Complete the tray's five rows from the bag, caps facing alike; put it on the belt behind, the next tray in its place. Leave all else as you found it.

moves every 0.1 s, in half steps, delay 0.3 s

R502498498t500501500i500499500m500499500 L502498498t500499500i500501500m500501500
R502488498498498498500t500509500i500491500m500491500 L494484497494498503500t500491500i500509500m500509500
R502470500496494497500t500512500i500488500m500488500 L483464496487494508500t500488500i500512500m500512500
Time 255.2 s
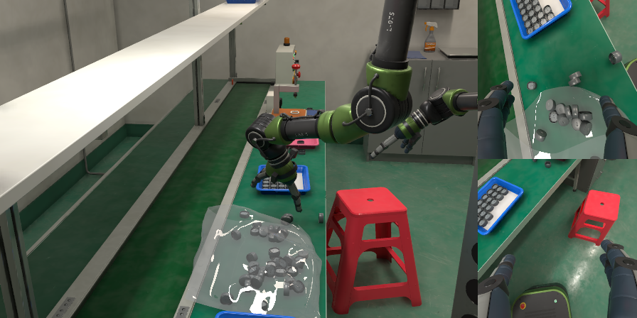C521 R621654654469582549586502551126t500425646i512574647m488574647e673576558 L523663592494586551580535451126t500575645i512426647m488426647e573578519

R500448500491490493500t500511500i500489500m500489500 L471438493479492513500t500489500i500511500m500511500
R500432500489486491500t500510499i500490499m500490499 L461416491472488516500t500489500i500511500m500511500
R500422502487484490500t500511500i500489500m500489500 L456406489468486518500t500489500i500511500m500511500
R500420502487484490500t500511500i500489500m500489500 L454404489466486520500t500489500i500511500m500511500
R502428502487486490500t500512500i500488500m500488500 L461416491470488518500t500489500i500511500m500511500
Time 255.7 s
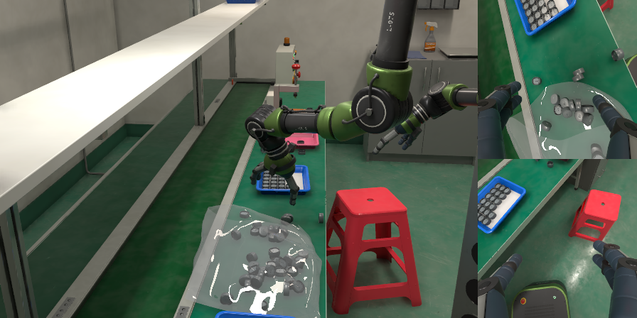C521 R621649654469584545584502554107t500437646i512561647m488561647e673576559 L520657591489589544580535450108t500563646i512438647m488438647e573578519

R502444500491488491500t500511500i500489500m500489500 L469434492478490515500t500489500i500511500m500511500
R502464498493492495500t500511500i500489500m500489500 L481456494485494508500t500489500i500511500m500511500
R502480498t500511500i500488500m500488500 L491476495493496505500t500489500i500511500m500511500
Rt500512500i500488500m500488500 Lt500489500i500512500m500512500
Rt500512500i500488500m500488500 Lt500488500i500512500m500512500
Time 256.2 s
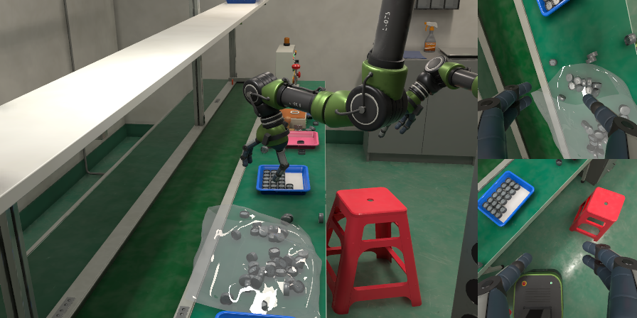C521 R621636654471589535579501562074t500454646i512545647m488545647e672577562 L512641589475594524580534450075t500547646i512454647m488454647e571578521

Rt500512500i500488500m500488500 Lt500488500i500512500m500512500
Rt500512500i500488500m500488500 Lt500487500i500513500m500513500
Rt500509498i500493499m500493499 Lt500495499i500504499m500504499
Rt500504500i500496500m500496500 Lt500485495i500512497m500512497
Rt500508497i500494498m500494498 Lt500496499i500503499m500503499
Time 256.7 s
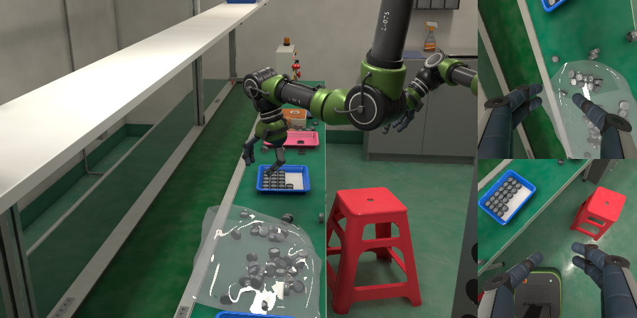C521 R621634654471590534578501563040t500471646i512528647m488528647e672577563 L511639589473594522580534451042t500530646i512471647m488471647e571578522

Rt500515495i500488496m500488496 Lt500487497i500510498m500510498
Rt500504499i500497499m500497499 Lt500504502i500498501m500498501
Rt500495502i500502501m500502501 Lt500496499i500504499m500504499
Lt500506502i500497501m500497501
Ri500504502m500504502 Li500498501m500498501
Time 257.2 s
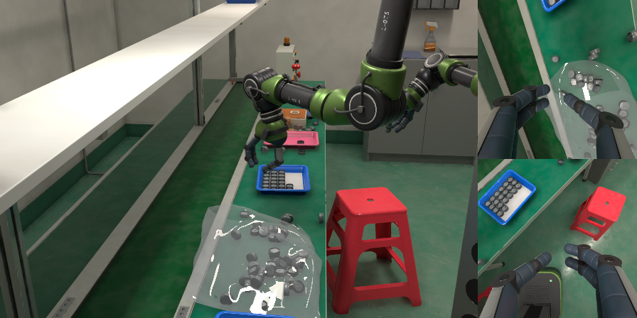C521 R621634654471590534578501563013t500486642i512516644m488516644e672577563 L511639589473594522580534451017t500516643i512482645m488482645e571578522

Ri500502501m500502501 Lt500505502
Li500498501m500498501
B502496505
B507489513
B512480522
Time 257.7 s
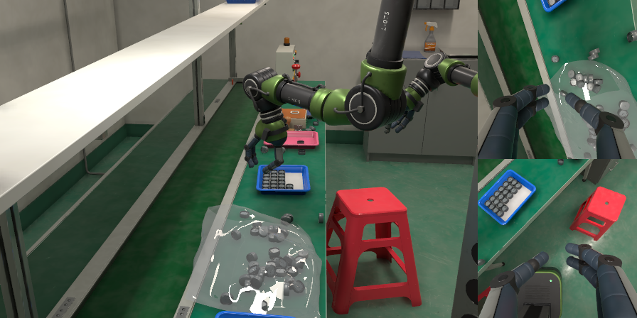C521 R621634654471590534578501563026t500478645i512521647m488521647e672577563 L511639589473594522580534451025t500521645i512480646m488480646e571578522

B516472530
B520465538
B525459545
B529454552
B532450558
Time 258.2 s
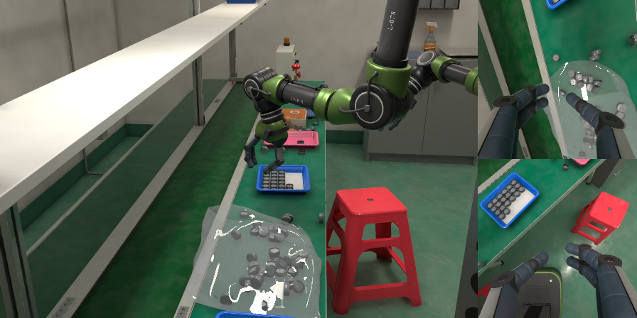C521 R616634662469590532573501568026t500478645i512521647m488521647e673577573 L511639589472594520583534457026t500522646i512479647m488479647e575578526

B535446562
L500500500 B537442566
B539440569
B539439570
B540439570
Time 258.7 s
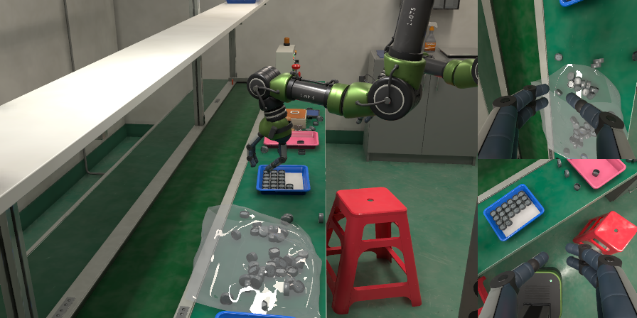C521 R600634684463590525558501581026t500478645i512521647m488521647e675577606 L512639591468594514590534474026t500522646i512479647m488479647e586578542

B539439569
B538441568
B536443565
B534447560
B530452555
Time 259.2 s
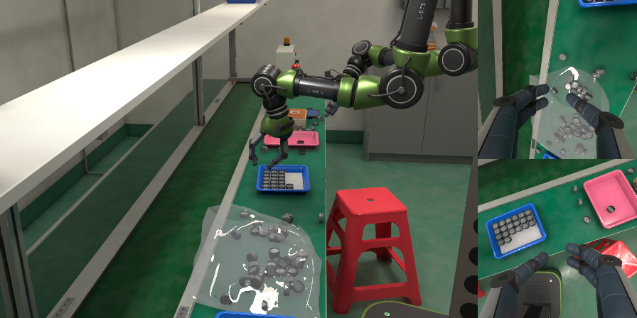C521 R575634707458590515536501593026t500478645i512521647m488521647e666577650 L513639595466594506594534497026t500522646i512479647m488479647e597578565

B527457549
B523463542
B518469534
B513477526
B509484518
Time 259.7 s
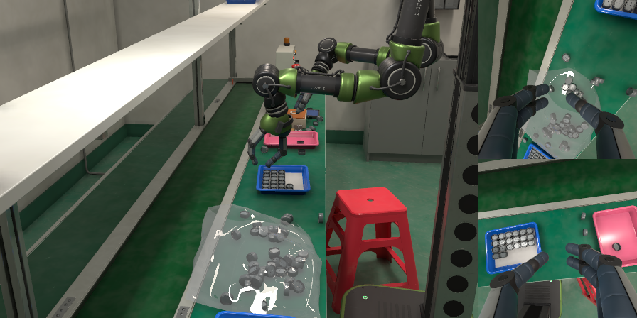C521 R551634720456590506516501599026t500478645i512521647m488521647e651577683 L513639598466594499593534516026t500522646i512479647m488479647e602578586

B505492509
hold
hold
hold
hold
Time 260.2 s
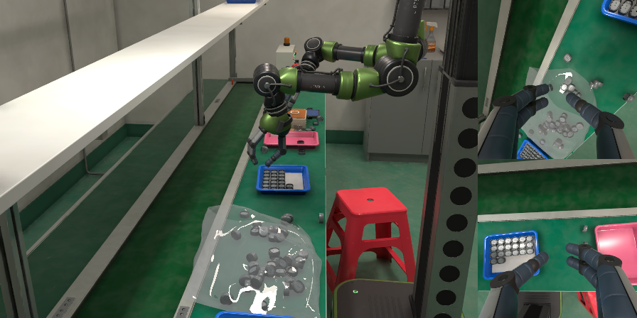C521 R542634723456590503509501600026t500478645i512521647m488521647e643577696 L512639599466594496591534523026t500522646i512479647m488479647e602578595

hold
hold
R502506502e500506500 L502506502e500506500
R504520500e500522500 L502520500e500522500
R504538498e500540500 L504540498e500540500
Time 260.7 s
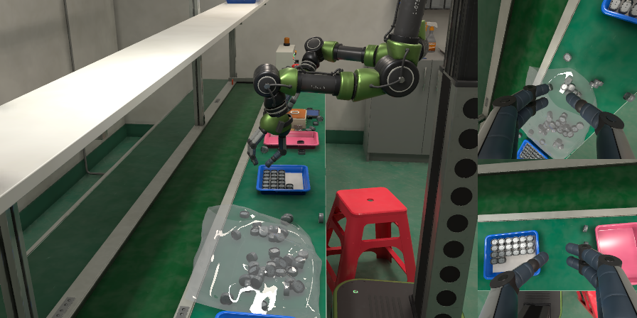C521 R542634723456590503509501600026t500478645i512521647m488521647e643577696 L512639598466594496591534523026t500522646i512479647m488479647e602578595

R502554498e500552500 L502554498e500552500
R500562500e498556500 L502562500e500556500
R500560500e498556500 L502558500e498556500
R502546502e500554500 L502546500e500554500
R502526500 L502526500
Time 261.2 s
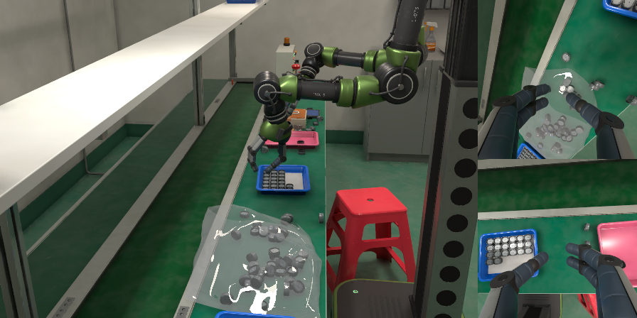C521 R542640723456590503509501600026t500478645i512521647m488521647e643582696 L513645598466594496591534523026t500522646i512479647m488479647e602583595

hold
hold
hold
hold
R500500504 L504504498500496500500t500499500i500501500m500501500
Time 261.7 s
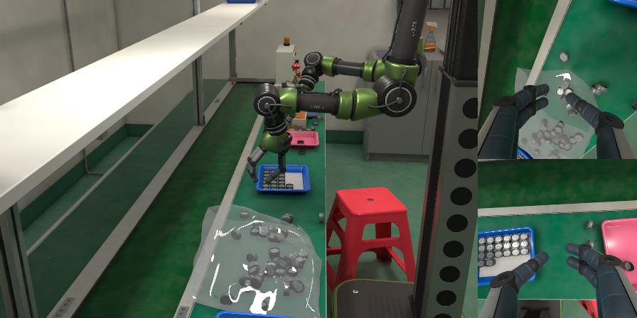C521 R542647723456590503509501600026t500478645i512521647m488521647e643591696 L512652598466594496591534523026t500522646i512479647m488479647e602592595

R499504526500498502500 L512522482502474496500t500497499i500502500m500502500
R496508553501496506500 L524546465501446490500t500493498i500505499m500505499
R494512583501494508500 L536570445497416478500t500497499i500502499m500502499
R492516604501494510500 L543584436494400465500t500494499i500504499m500504499
R492516614501492510500 L540586435486394453500t500502501i500499501m500499501
R491518612503492510500 L537580439481400446500t500503501
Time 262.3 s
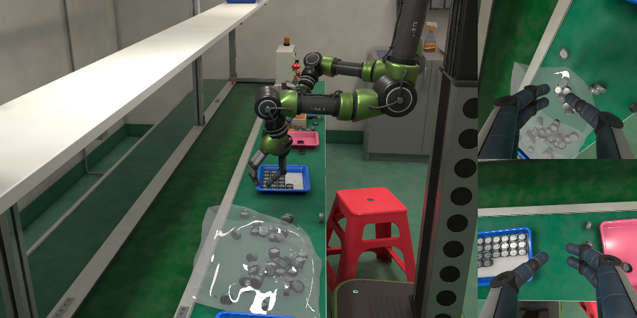C521 R542648726455589503508501600026t500478645i512521647m488521647e641591696 L514655596468594493589532533021t500519645i512481646m488481646e602592595

R493514594503494508500 L528564452480418448500
R496510569503496506500 L522544465483440458500
R499504540 L515524478489466473500
hold
R503498508 L505502495498494496500
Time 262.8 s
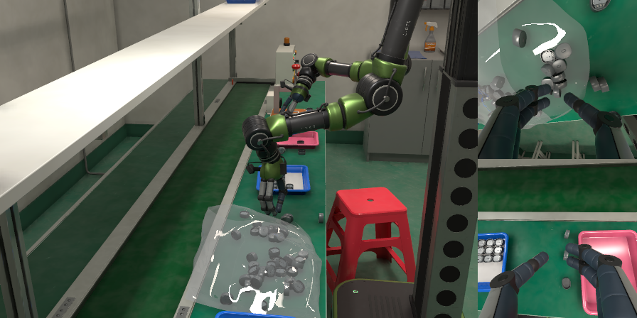C521 R540652747449586501503501600026t500478645i512521647m488521647e630592704 L522672583509596474556516581020t500519645i512482647m488482647e589590592

hold
hold
hold
L509502493490478497500t500499500i500501500m500501500
L521504487481456496500
